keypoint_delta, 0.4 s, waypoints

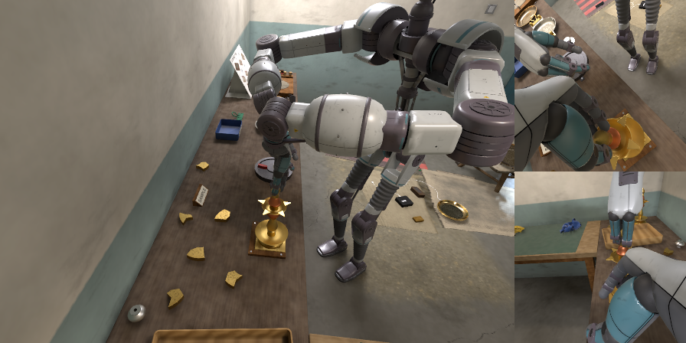R 157 617 868, 57 81 -18, -31 1 -95, 29, tips 21 24 153, 22 92 155, 9 54 93. L 83 582 675, -11 93 -36, -22 -37 -90, 21, tips 21 -35 153, 34 -75 154, 9 -77 154. Base. Camera 839, 2 61 79, 100 -4 0

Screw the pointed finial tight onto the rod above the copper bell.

R500500500498499496501499504t500500500i500500500m500500500 L533500471427506580454495526t500484496i499506498m499506497 B500500500
